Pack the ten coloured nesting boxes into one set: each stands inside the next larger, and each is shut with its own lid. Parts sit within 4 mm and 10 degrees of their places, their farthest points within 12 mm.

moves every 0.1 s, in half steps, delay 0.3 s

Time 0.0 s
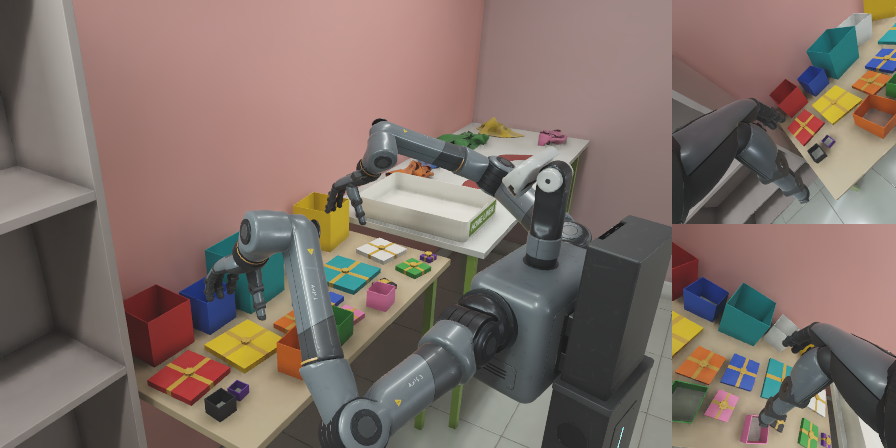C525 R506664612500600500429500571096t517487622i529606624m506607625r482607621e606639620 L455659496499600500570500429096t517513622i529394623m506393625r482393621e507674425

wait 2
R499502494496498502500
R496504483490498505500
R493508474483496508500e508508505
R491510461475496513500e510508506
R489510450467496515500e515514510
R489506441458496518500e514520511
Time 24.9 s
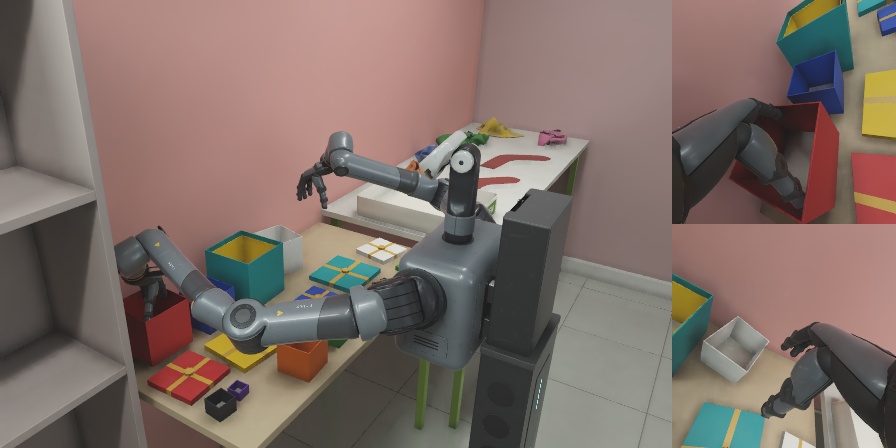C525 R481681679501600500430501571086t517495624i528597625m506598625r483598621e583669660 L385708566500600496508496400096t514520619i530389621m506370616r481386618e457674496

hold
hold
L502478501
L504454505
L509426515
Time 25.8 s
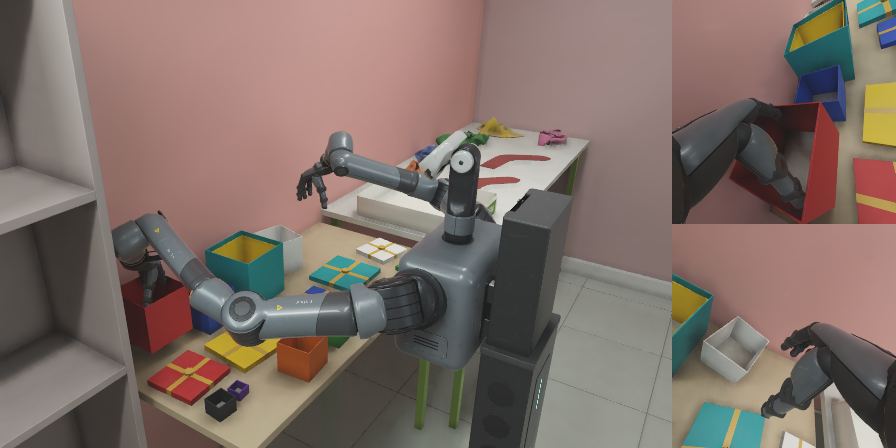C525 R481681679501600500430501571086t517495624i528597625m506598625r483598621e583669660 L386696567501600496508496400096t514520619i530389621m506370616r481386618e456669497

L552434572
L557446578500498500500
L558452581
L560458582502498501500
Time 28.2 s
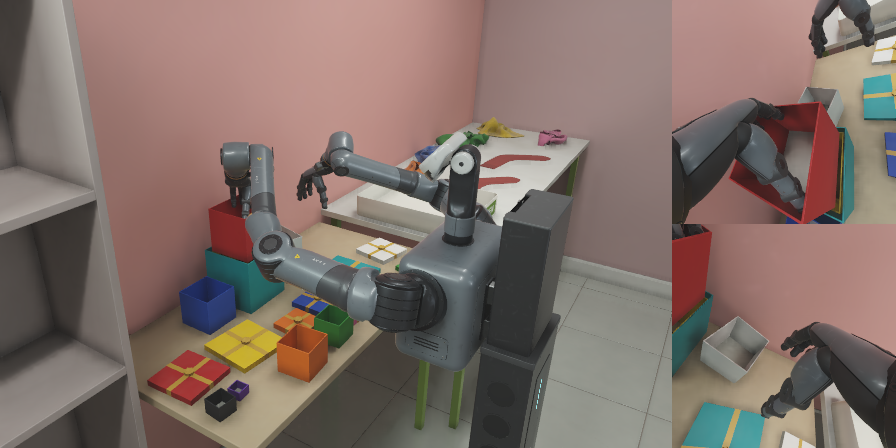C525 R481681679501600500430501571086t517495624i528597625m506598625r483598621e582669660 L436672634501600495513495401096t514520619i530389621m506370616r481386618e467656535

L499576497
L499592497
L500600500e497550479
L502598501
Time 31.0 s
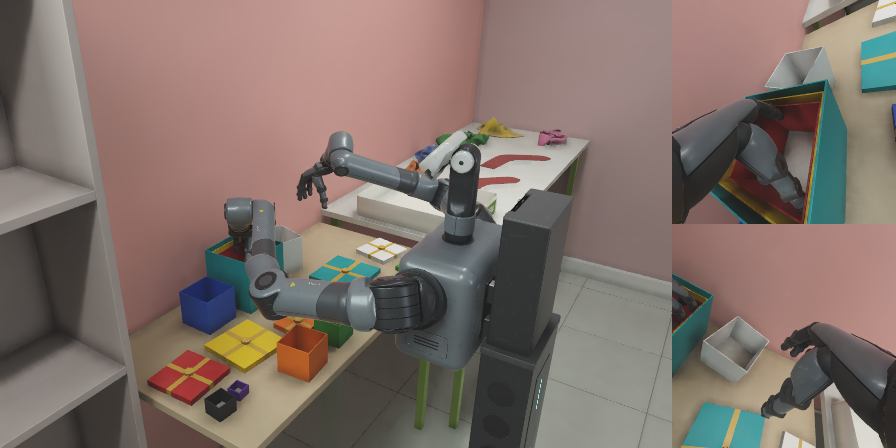C525 R481681679501600500430501571086t517495624i528597625m506598625r483598621e583669660 L436710635501600495513495401096t514520619i530389621m506370616r481386618e466676529

Lr501512503
Lt501493502m500508501r501506501
Lt501498501m500501500
Lt500493502i500505501m500502500r500501500
Lt500499500i500501500m500502500
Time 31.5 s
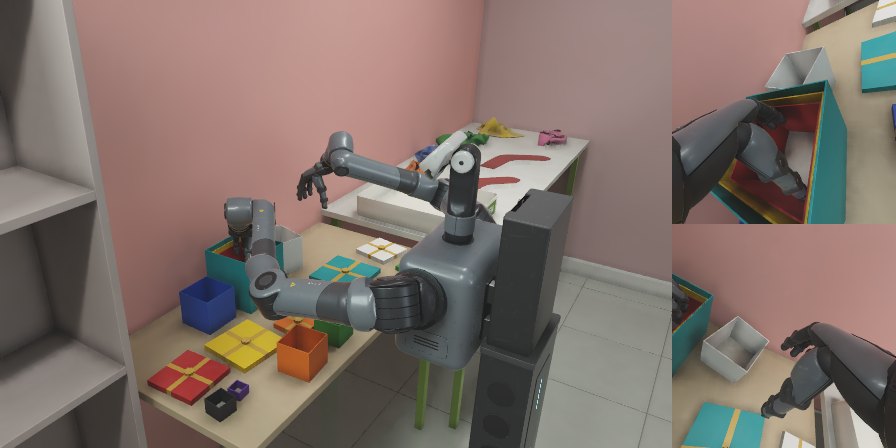C525 R482681679501600500430501571086t517495624i528597625m506598625r483598621e583669660 L436709635501600495513495401095t516510623i528400625m506396625r482398620e466676529

Lt500496501i500501500
R498502499t500503500i500498500m500498500r500496500 L501498498t500492501i500503500m500503500
R485510498500492500500t500505500i500496500m500495500r501494500 L499482497t500502500i500498500m500501500
R469518497500484500500t500505500r501494500 L497462493t500504499
R459522498500474500500t500505500i500497500m500495500r500495500 L493438484i500497499
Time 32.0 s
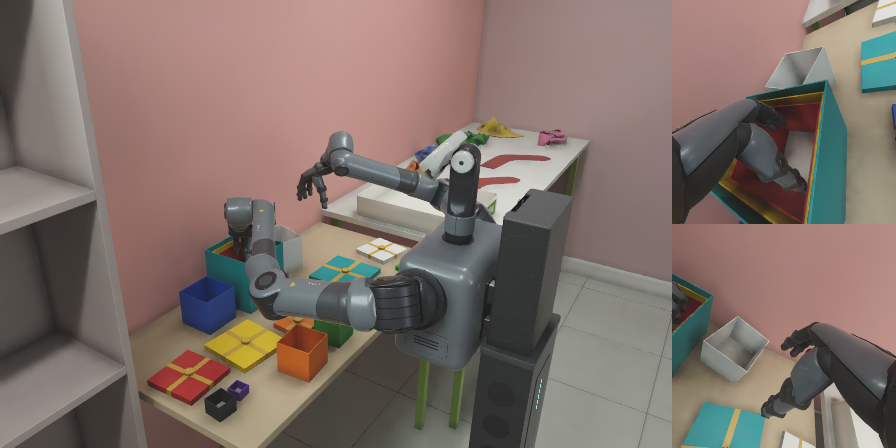C525 R482681679501600500430501571086t517495624i528597625m506598625r483598621e583669660 L436709635501600495513495401086t517504624i528403625m506400625r483401621e466676529

R457526497500468500500i500497500m500496500 L489422469500496500500
R460524496502466501500t500501500i500501500m500500499 L480420450500486500500
R463522496502466501500t500507500i500497500m500499500 L473430434500478500500e476482445
R465520495499466502500t500501500i500499500m500499500 L469446422502472501500e474490432
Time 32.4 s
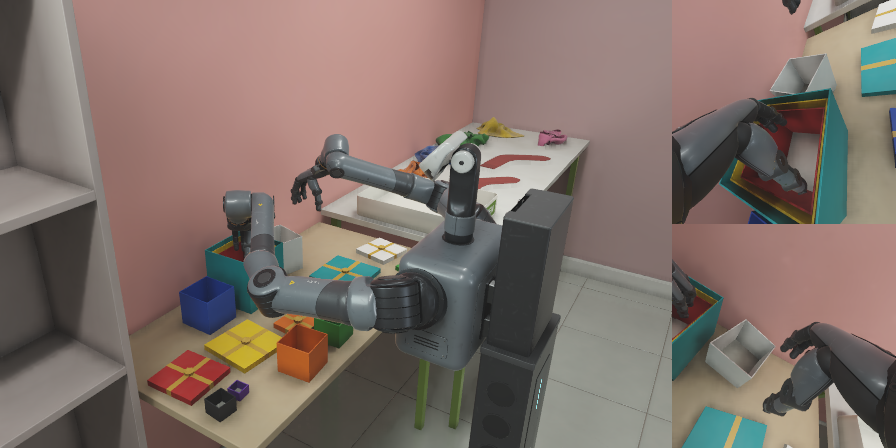C525 R476685678501600500422501563075t517501624i528593625m506593625r483592621e579671660 L435702633501600495513495401087t517505624i528401625m506401625r483401621e465673528

R467522496499466502500t500503500i500499500 L466458415502468501500e477494427
R467524496502466501500t500497500i500499500 L468472416500466500500
R468524499502466501500t500498500 L467480421500466500500
R468528499500466500500 L469488424500466500500
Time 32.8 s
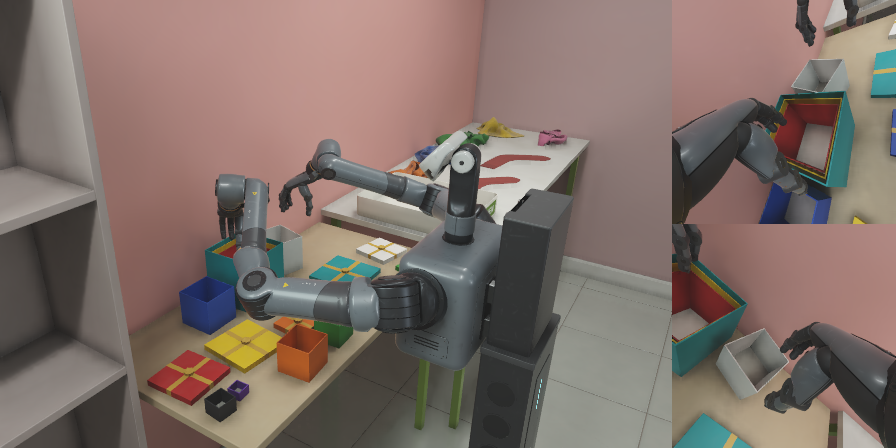C525 R468690678501600500409501541068t517506624i528591625m506591624r484590621e574673659 L430687620500600496528496404088t517506624i528401624m506401625r483401621e459670517

R469532497500468500500 L469490424500464500500
R470542495500468500500 L470492427502464501500
R473546497499472502500 L470494427502466501500
R484542499500482500500 L471496425500466500500
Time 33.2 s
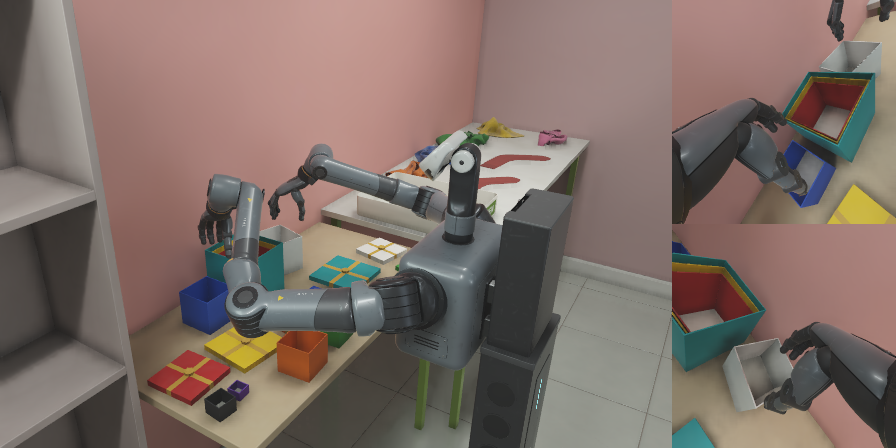C525 R461695677501600500401501517070t517504624i528590625m506590625r484590621e568674657 L423682602501600497551497414088t517506624i528401624m506401625r483401621e457670503

R493534500 L469498424500466500500
R497518501 L469496422499466502500
L469496417499466502500
L467494413502466501500e510490443
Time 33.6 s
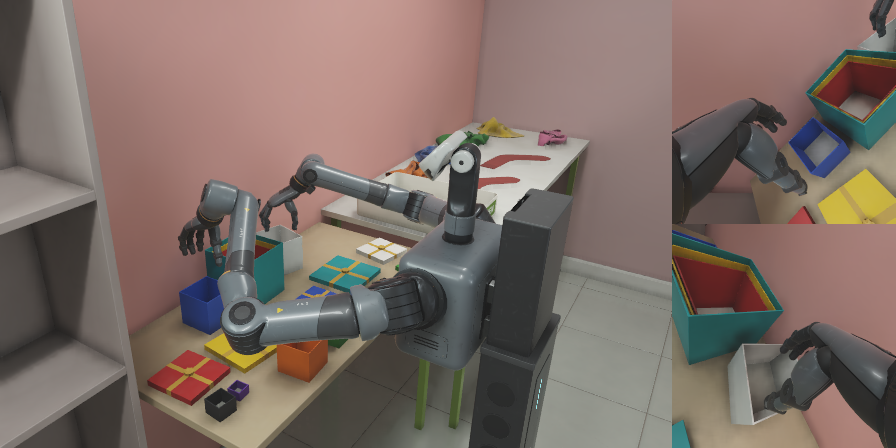C525 R455704677501600500400501497070t517504624i528590625m506590625r484590621e562676654 L416681587501600499572499431088t517506624i528401624m506401625r483401621e457672491

L465496412502468501500
L467496421500474500500
L473496434500482500500
L480496450500488500500
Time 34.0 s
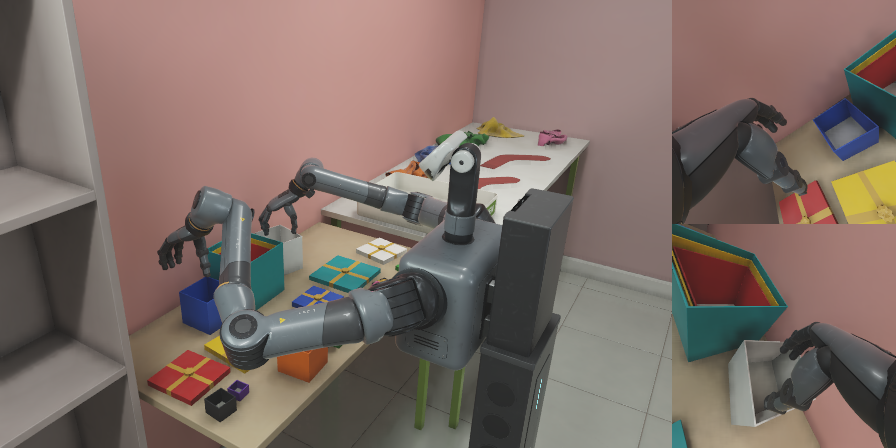C525 R455707677501600500400501497070t517504624i528590625m506590625r484590621e562677654 L409680569500600500587500451088t517506624i528401624m506401625r483401621e458671479

L486498465
L493498481500496500500
hold
hold
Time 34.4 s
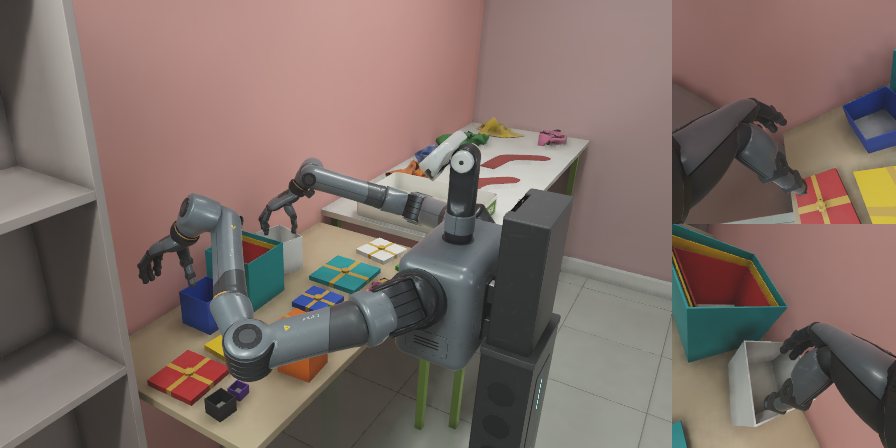C525 R455707677501600500400501497070t517504624i528590625m506590625r484590621e562677654 L403679555500600501594501465088t517506624i528401624m506401625r483401621e461670470

hold
hold
R501506498
R500512500501498503500
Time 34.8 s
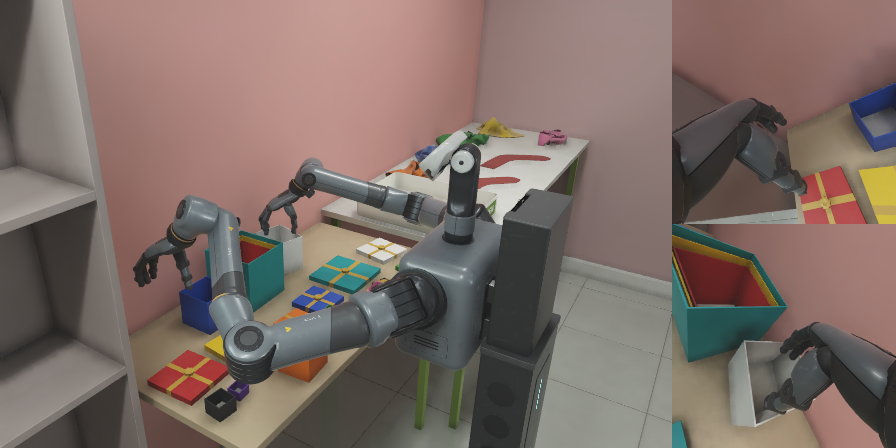C525 R455707677501600500400501497070t517504624i528590625m506590625r484590621e562677654 L402679552500600501594501467088t517506624i528401624m506401625r483401621e461670469

R500516500
R500516500
R500522500
R500528500
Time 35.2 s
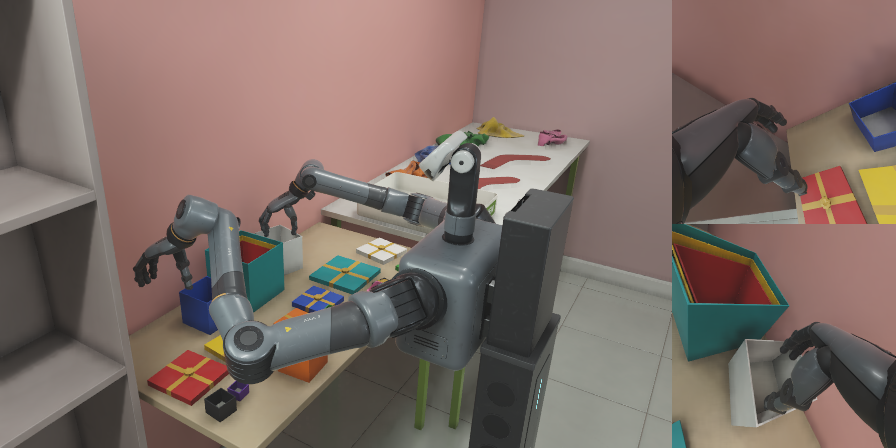C525 R455708677500600500400500496070t517504624i528590625m506590625r484590621e562678654 L402679552500600501594501467088t517506624i528401624m506401625r483401621e461670469

R500526500
R500518500
hold
hold
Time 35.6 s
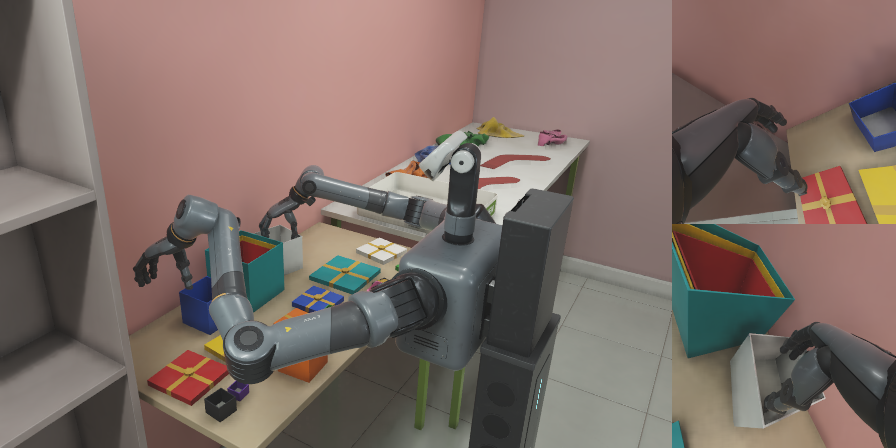C525 R455713677500600500400500496070t517504624i528590625m506590625r484590621e563680654 L402679553500600501594501467088t517506624i528401624m506401625r483401621e461670469

R500500500
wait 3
Rt499497501i500499501m500507500r499506500
Rt499491499i501507499r499507499
Rt498488498m500507500r499507499
Rt498486497i501507499m500507499r499507499
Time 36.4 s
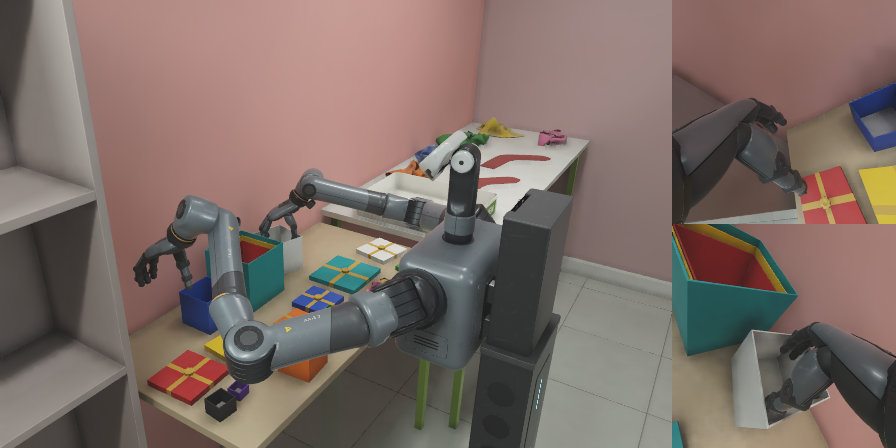C525 R455715677500600500400500496070t517504624i528590625m506590625r484590621e563681654 L402679553500600501594501467088t517506624i528401624m506401625r483401621e461670469

Ri501507499m500507500r499507499
Rt499491497i501507498m500507499r499507499
Rt499490497i501507498m500507499r499507498
Rt499490496i501507498m500507499r499507498
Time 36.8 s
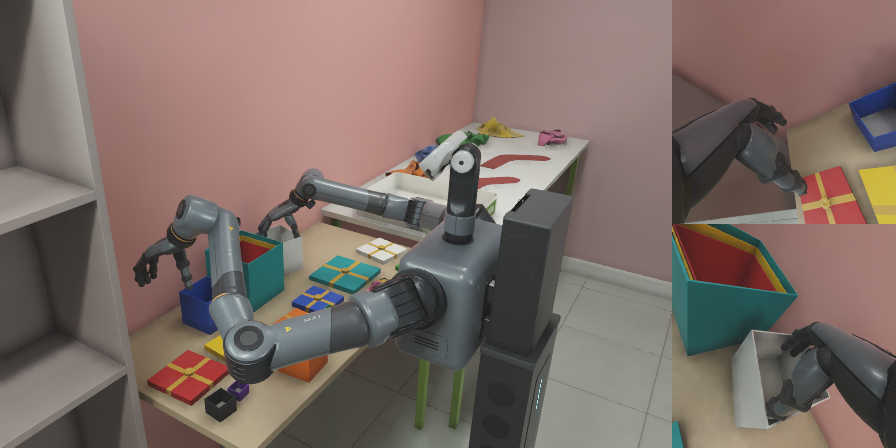C525 R455715677500600500400500496089t515492622i528597624m506599624r483599620e563681654 L402679553500600501594501467088t517506624i528401624m506401625r483401621e461670469

Rm500507499
Ri501507498m500507498r499507498
Rt499485494m500507498r499507498
Rt499484493i501507498m500507498
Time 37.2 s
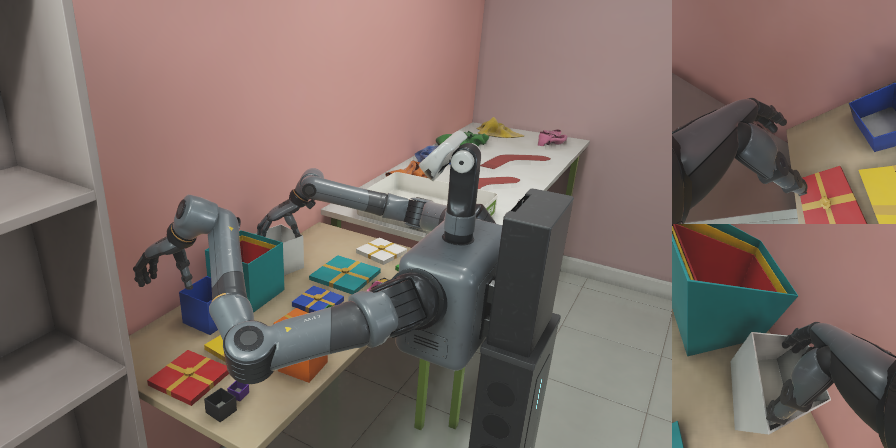C525 R455715677500600500400500496096t514488622i529602623m506608623r482603619e563681654 L402679553500600501594501467088t517506624i528401624m506401625r483401621e461670469

hold
R500492500
R500484500
R500474500
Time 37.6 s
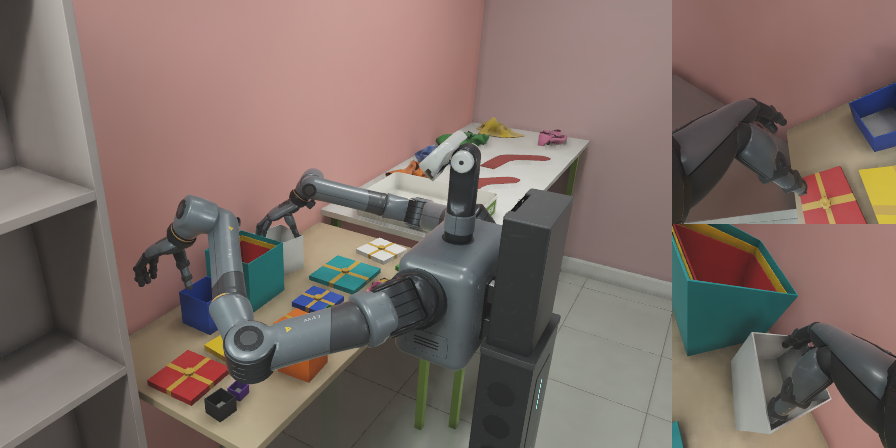C525 R455715677500600500400500496096t513489622i529602624m506617621r482604619e563681654 L402679553500600501594501467088t517506624i528401624m506401625r483401621e461670469

R501470498 L501500498
R501476498
hold
hold
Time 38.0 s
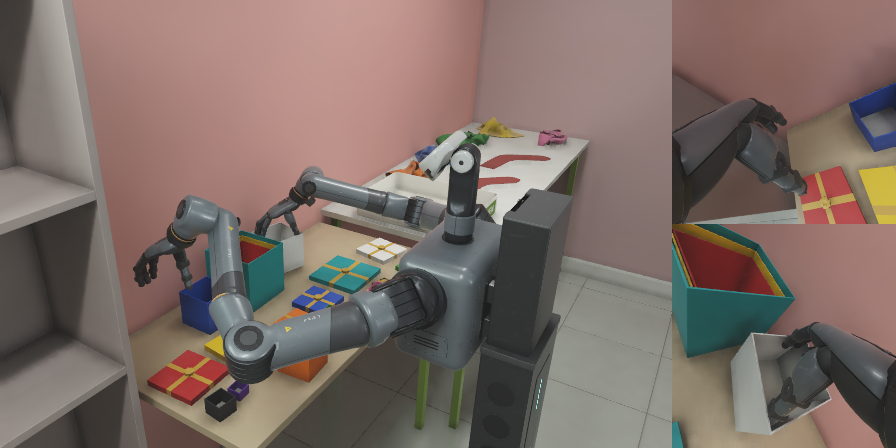C525 R455712677500600500400500496096t513488622i529601624m506619621r482604619e563680654 L402679553500600501594501467088t517506624i528401624m506401625r483401621e461670469

hold
hold
R500480500
R500458500
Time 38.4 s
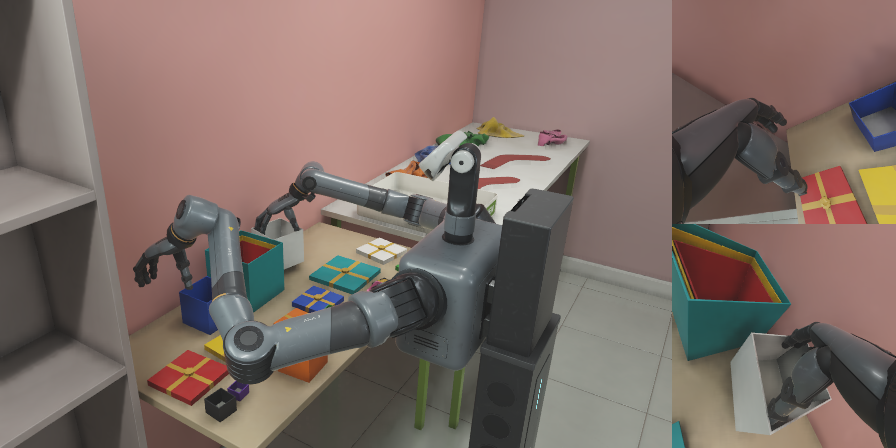C525 R455709677500600500400500496096t513488622i529601624m506619621r482604619e562679654 L402679552500600501594501467088t517506624i528401624m506401625r483401621e461670469

R500434500500498500500
R501416498500494500500e488456504
R499404494500492500500
R496400488500490500500
